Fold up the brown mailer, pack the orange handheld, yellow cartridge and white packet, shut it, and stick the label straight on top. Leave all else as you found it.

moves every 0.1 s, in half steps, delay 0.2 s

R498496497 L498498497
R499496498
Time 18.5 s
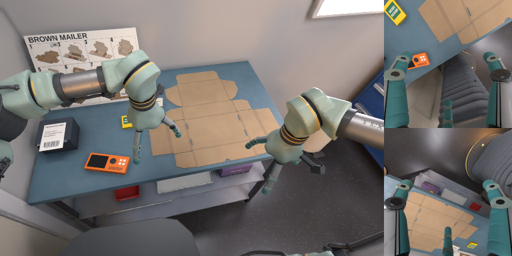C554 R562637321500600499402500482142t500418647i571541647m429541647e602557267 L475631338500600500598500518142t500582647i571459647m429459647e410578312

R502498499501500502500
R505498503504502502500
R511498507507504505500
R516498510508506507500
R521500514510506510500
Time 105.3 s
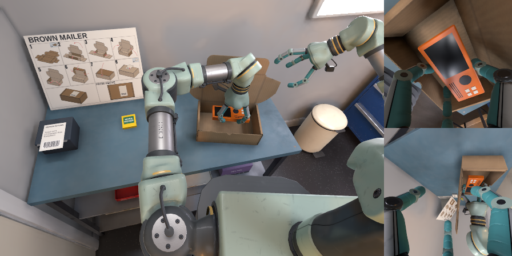C554 R593625414437575517451477416100t500442647i550529647m450529647e654604342 L546666387500600499504501600070t500557646i531481645m470481646e481602358

L498544497
L498526497
hold
hold
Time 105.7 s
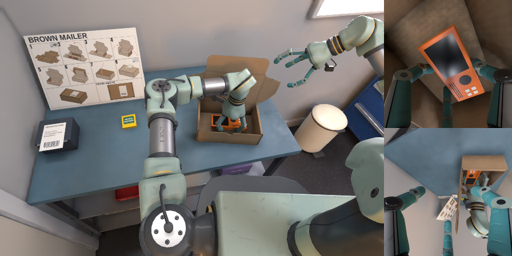C554 R593625414437575517451477416100t500442647i550529647m450529647e654604342 L546678387500600500504500600070t500557646i531481645m470481646e482611358

hold
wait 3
L498496497
L495496497
hold
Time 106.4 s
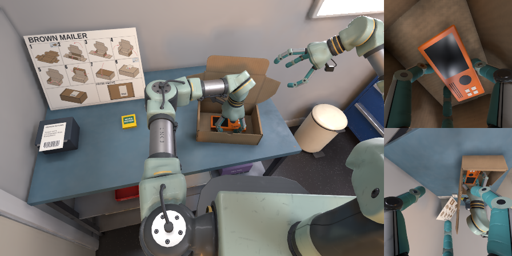C554 R593625414437575517451477416100t500442647i550529647m450529647e654604342 L546680387500600500504500600070t500557646i531481645m470481646e482613358

hold
L499496498
hold
hold
Lt500490500i498505499m502505499
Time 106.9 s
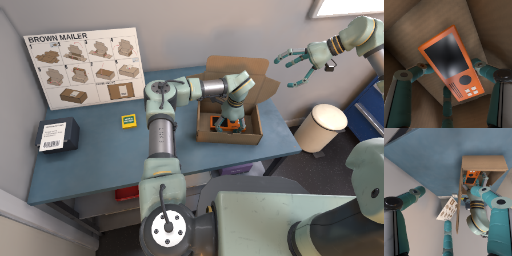C554 R593625414437575517451477416100t500442647i550529647m450529647e654604342 L545680387500600500504500600070t500557646i531481645m470481646e481613358

Lt500499500i499500500m501500500
Lt500501500i501499500m499499500
Lt500503500i503499500m497499500
Lt500503500i504499500m496499500
Lt500506500i512495500m488495500
Lt500504501i514493501m484493501
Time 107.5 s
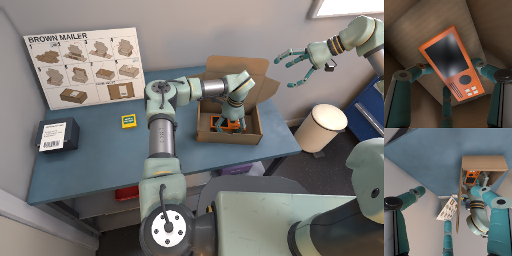C554 R593625414437575517451477416100t500442647i550529647m450529647e654604342 L546679387500600500504500600075t500560646i532479646m469479646e481613358

Lt500499501
Lt500495500m492497500
Lt500493500i503499500
Lt500493500m499500500
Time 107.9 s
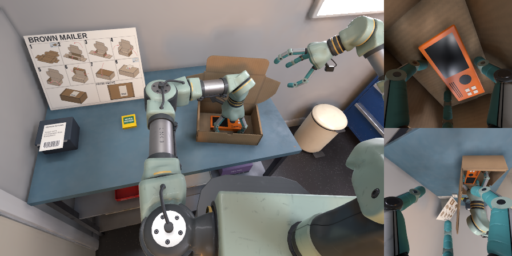C554 R593625414437575517451477416100t500442647i550529647m450529647e654604342 L546679387500600500504500600097t500563647i546473647m454473647e481613358

L498496497
Lt500495500
L498494497
L498490497
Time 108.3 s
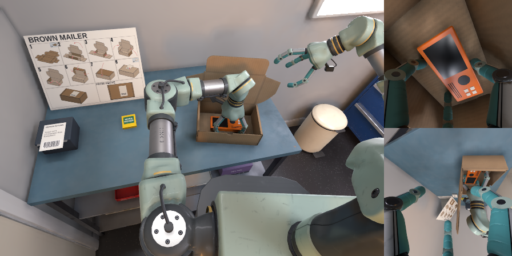C554 R593625414437575517451477416100t500442647i550529647m450529647e654604342 L546679387500600500504500600095t500557647i547472647m453472646e482613358

L499484498
L499464498
L499432498
L493400498e497442500
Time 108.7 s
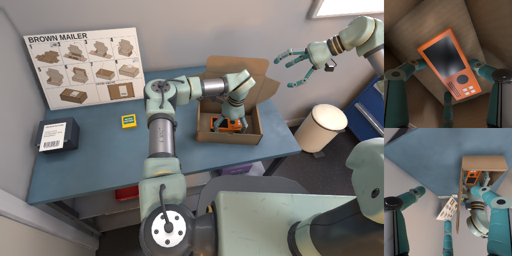C554 R593625414437575517451477416100t500442647i550529647m450529647e654604342 L546678387500600500504500600094t500555647i547472647m453472647e481612358

L485378497t500501500e490432497
L454386496500496500500e461434490
L408414496500494500500e424452481
L365454496500490500500e390474469
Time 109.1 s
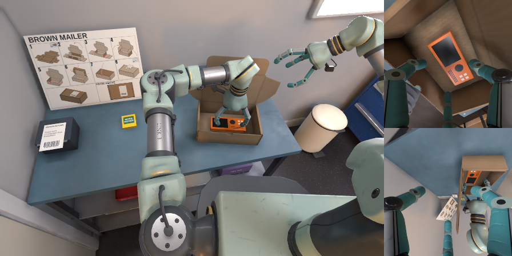C554 R593625414437575517451477416100t500442647i550529647m450529647e654604342 L544662387500600500504500600093t500554647i547472647m453472647e480604358

L339480496500490500500
L331494498500488500500
L328498498500488500500
L329500499498486501500
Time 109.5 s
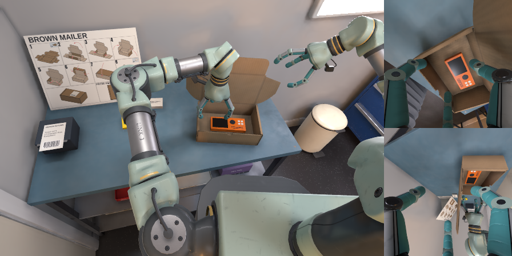C554 R593625414437575517451477416100t500442647i550529647m450529647e654604342 L523654387500600500499500600094t500555647i547472647m453472647e464597353

L330502501498486501500
L330504504498484501500
L330504506500484500500
L329504509500482500500
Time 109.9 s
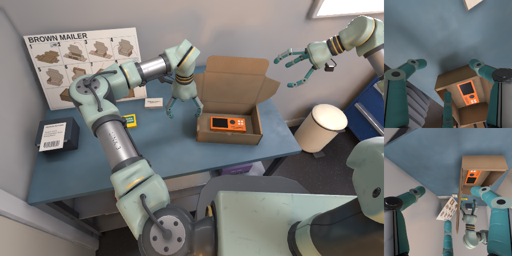C554 R593625414437575517451477416100t500442647i550529647m450529647e654604342 L498654387500600500492500600094t500555647i547472647m453472647e443597343

L329504509501482502500
L335510510501482502500
L344522508501484502500
L365542506500488500500
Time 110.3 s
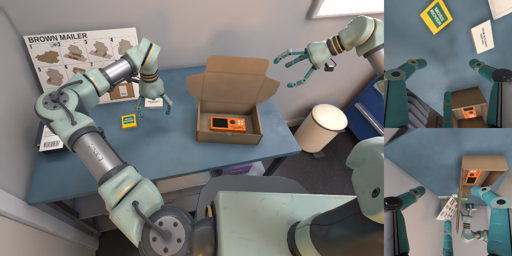C554 R593625414437576517451477416100t500442647i550529647m450529647e654604342 L470656389501600500482500598094t500555647i547472647m453472647e429597331

L393570503
L424580504501496502500
L450576501
L473552501
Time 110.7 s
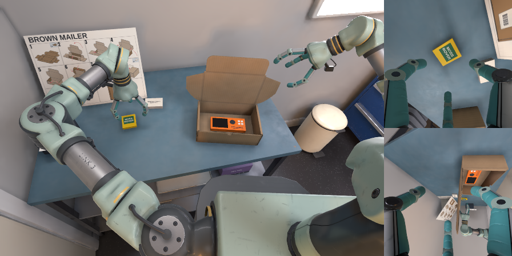C554 R593625414437576517451478416100t500442647i550529647m450529647e654604342 L444664390501600500474501597094t500555647i547472647m453472647e422601323

L488526497
hold
L500500497
hold
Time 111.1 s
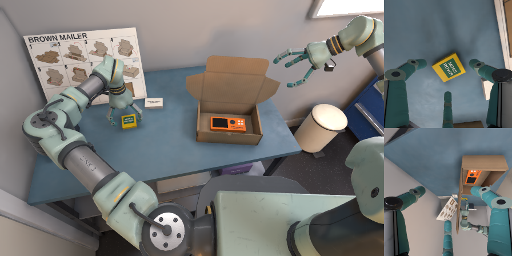C554 R593625414437576517451477416100t500442647i550529647m450529647e654604342 L439673391500600500474500597094t500555647i547472647m453472647e421606322

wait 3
L503496498
L506494498
hold
hold
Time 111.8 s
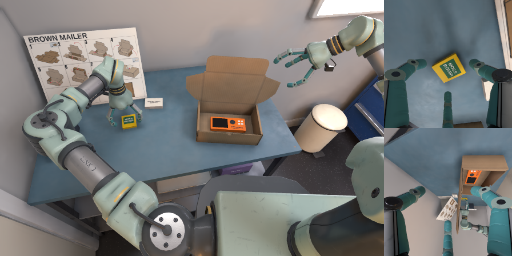C554 R593625414437576517451477416100t500442647i550529647m450529647e654604342 L439673391500600500474500596094t500555647i547472647m453472647e421606322

hold
hold
L500514497t500492500i493504500m507505500
L500528497t500489500i490506500m510506500
L500542497t500489500i490506500m510506500
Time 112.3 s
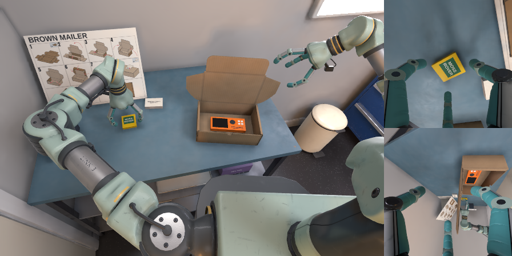C554 R593625414437576517451477416100t500442647i550529647m450529647e654604342 L439673391500600500474500596094t500555647i547472647m453472647e421606322

L502542499t500488500i490506500m510506500
L502530499t500488500i490506500m510506500
Lt500498500i498501500m502501500
Lt500498499i494502499m506502499
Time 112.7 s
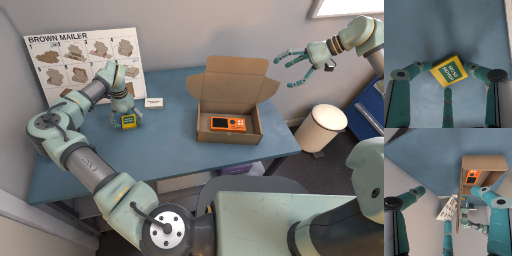C554 R593625414437576517451477416100t500442647i550529647m450529647e654604342 L439679391500600500474500597069t500542647i537479647m463479647e421609323

L502500496t500497498i490504497m510504497
Lt500494498i490505497m510505497
Lt500491498i487507497m513507497
Lm513506497
L500498497500500500500
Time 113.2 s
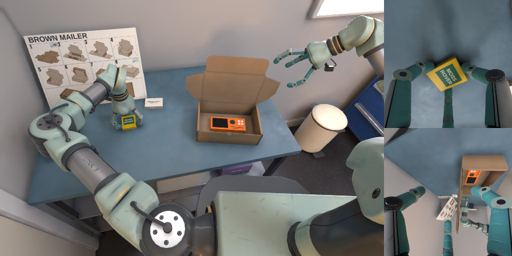C554 R593625414437576517451478416100t500442647i550529647m450529647e654604342 L440681391500600500474500596062t500538646i535481646m465481646e422610323

Li487506497
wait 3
L502492499
L502484499
L502468499
L500454497
L500442497
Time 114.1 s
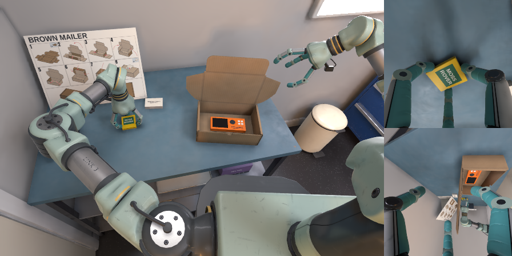C554 R593625414437576517451477416100t500442647i550529647m450529647e654604342 L440680391500600500474500596061t500537646i535481646m466481646e422610323

L500442497
L502456499
hold
Li486505497m513505497
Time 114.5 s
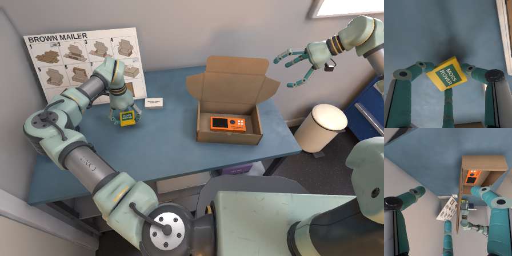C554 R593625414437576517451478416100t500442647i550529647m450529647e654604342 L439673391500600500474500596061t500537646i535481646m466481646e421606322

hold
hold
L512478496500496500500
L529458495500492500500
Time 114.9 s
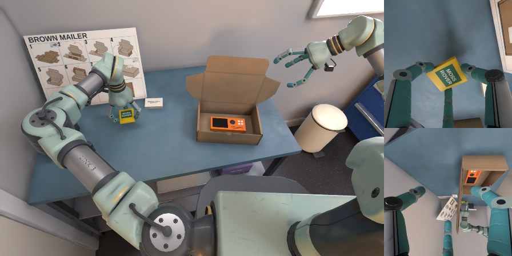C554 R593625414437576517451477416100t500442647i550529647m450529647e654604342 L439670391500600500474500596061t500537646i534481646m466481646e421605322

L556428494500482500500
L585408492500472500500
L618412489500456500500
L644432486500444500500
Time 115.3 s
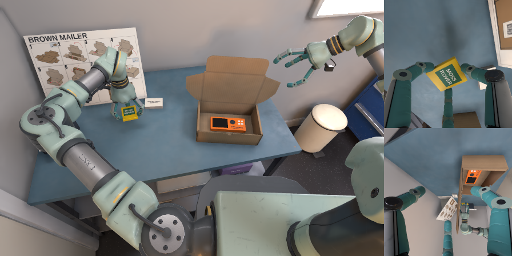C554 R593625414437576517451478416100t500442647i550529647m450529647e654604342 L445663390500600500468500595061t500537646i534481646m466481646e422602323

L661462485498432501500
L670482484500428500500
L673494484499426498500
L674496486499426498500
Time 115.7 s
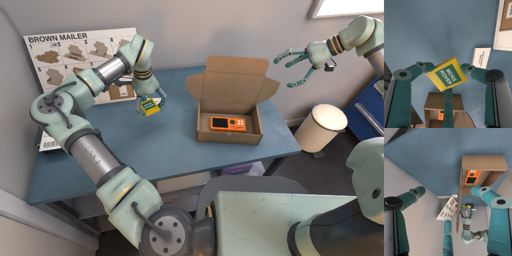C554 R593625414437576517451478416100t500442647i550529647m450529647e654604342 L468653389500600500439500580061t500537646i534481646m466481646e427598329

L673498487499432498500
L671498491500440500500
L667498496500450500500m514504497
L664498499500456500500
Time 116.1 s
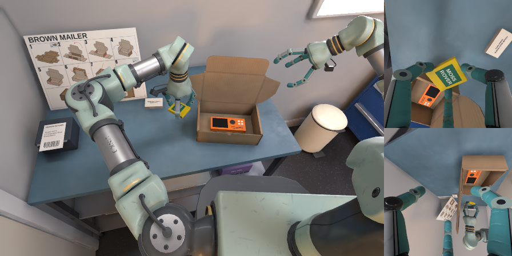C554 R593625414437576517451477416100t500442647i550529647m450529647e654604342 L493652387500600500415500553061t500537646i534481646m466481646e440600341

L664498501502462499500
L662496500502464499500
L662496503502466499500
L656502502500468500500
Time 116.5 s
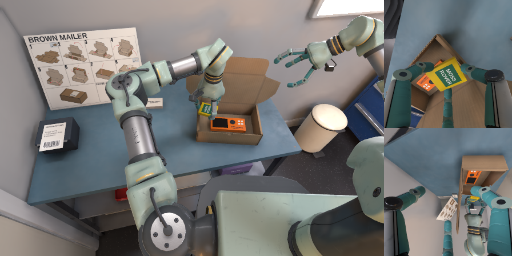C554 R593625414437576517451477416100t500442647i550529647m450529647e654604342 L525652387499600500403499526061t500536646i535481646m466480646e461602352

L636528502502472499500
L608556499502478499500
L566588499500486497500
L530602499
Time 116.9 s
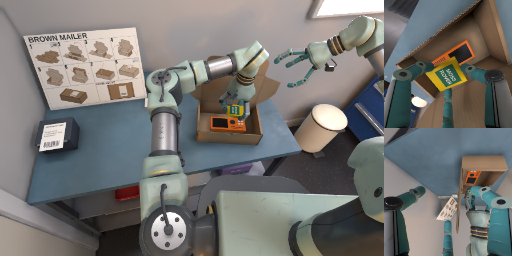C554 R593625414437575517451477416100t500442647i550529647m450529647e654604342 L548653388499600500400499510061t500536646i535481646m466480646e485603358

L506592498
L498570497
L498544497
L498526497
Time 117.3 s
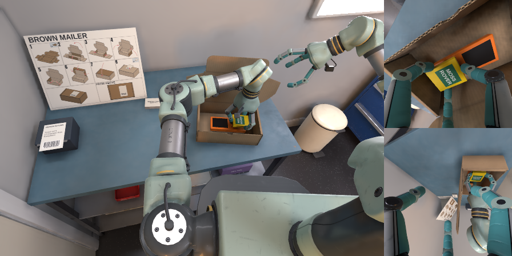C554 R593625414437576517451477416100t500442647i550529647m450529647e654604342 L556671388500600499400500503061t500536646i535481646m466480646e492614359

Li486504497
hold
hold
hold
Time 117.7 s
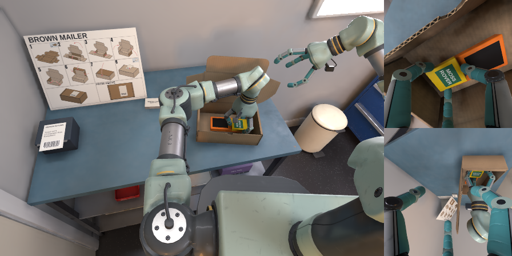C554 R593625414437575517451477416100t500442647i550529647m450529647e654604342 L556675388500600500400500503061t500536646i535480646m466480646e492619358

hold
L496500498
L494500499
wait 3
Lt500495499i488504498m511505498
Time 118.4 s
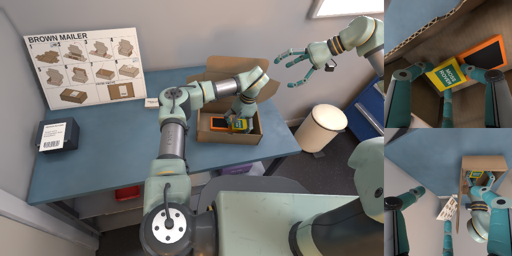C554 R593625414437575517451477416100t500442647i550529647m450529647e654604342 L556675388500600500400500504061t500536646i535480646m466480646e492619358

Lt500498500i495502500m504502500
L498498497t500501500i501500500m499500500
Lt500502500i502499500m498499500
Lt500503500i502498500m498498500
Lt500504500i503498500m497498500
Lt500513500i509494500m489494500
Lt500513500i509495500m486492500
Lt500510500i506496500m486492500
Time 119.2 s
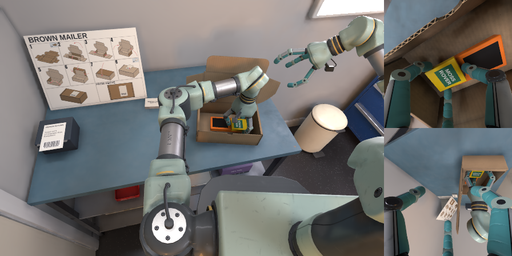C554 R593625414437575517451477416100t500442647i550529647m450529647e654604342 L556675388500600500400500503067t500539646i538478647m464479646e492619358

Lm489494499
Lm500501500
Lt500501500m504503500
Lm506503501
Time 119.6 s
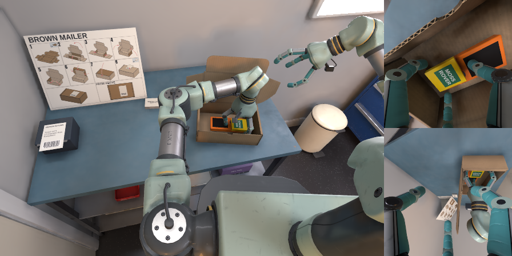C554 R593625414437575517451477416100t500442647i550529647m450529647e654604342 L556676388500600500400500503093t500552646i546474647m449471646e492619358

L498494497
L499492498
L499482498
L499470498
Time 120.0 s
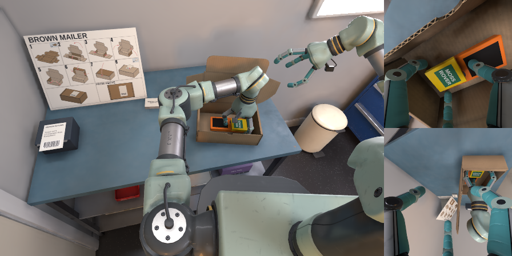C554 R593625414437575517451477416100t500442647i550529647m450529647e654604342 L556676388500600500400500503091t500553646i546473647m453473647e492619358

L498436497
L490402497
L458390495
L415402493500498500500
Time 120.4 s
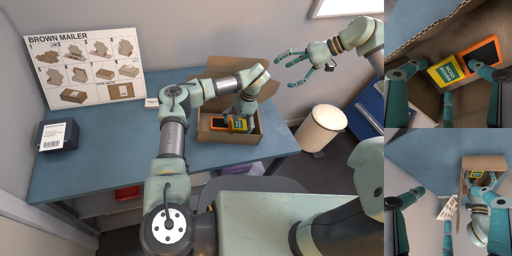C554 R593625414437575517451477416100t500442647i550529647m450529647e654604342 L556673388500600500400500504090t500553646i546473647m454473647e492616359

L370438490500496500500
L341468488500494500500e361492474
L324490486
L319498487500496500500
